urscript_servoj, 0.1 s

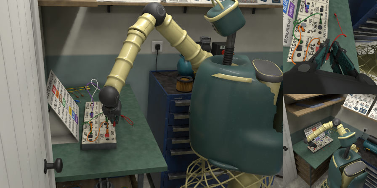R joints 138 -15 53 99 -48 -86 163, 557 152 155, 7 -63 -77, -99 -13 1, 11. Torso joints 595. Base. Camera 211 1372 813, 16 -91 -38, -98 -19 4
servoj([2.4030, -0.2629, 0.9190, 1.7353, -0.8423, -1.4945, 2.8380])
rq_move(231)
set_torso([0.595])
set_base([0.000, 0.000, 0.0000])

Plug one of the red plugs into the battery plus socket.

servoj([2.3166, -0.2794, 0.8945, 1.6033, -0.9169, -1.5721, 2.7983])
rq_move(239)
set_base([0.000, 0.000, 0.0002])
